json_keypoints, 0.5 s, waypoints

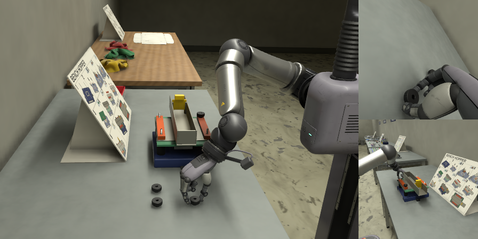R 481 166 15, -1 0 -100, 97 25 -1, 12, tips 13 21 104, 13 54 105, 5 37 60, -8 34 53. Base. Camera 617 876 522, -12 -92 -38, -99 11 4
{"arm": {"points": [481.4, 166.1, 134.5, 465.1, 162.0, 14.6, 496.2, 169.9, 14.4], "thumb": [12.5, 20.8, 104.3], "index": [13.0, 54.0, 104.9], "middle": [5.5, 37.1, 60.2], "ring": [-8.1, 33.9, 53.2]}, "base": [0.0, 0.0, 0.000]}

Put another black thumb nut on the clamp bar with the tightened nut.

{"arm": {"points": [479.5, 161.6, 223.9, 469.0, 159.0, 103.9, 488.4, 163.9, 103.8], "thumb": [14.5, 33.5, 101.4], "index": [14.9, 42.2, 102.0], "middle": [5.5, 37.1, 56.0], "ring": [-8.1, 33.8, 50.1]}, "base": [-0.1, -0.1, 0.000]}
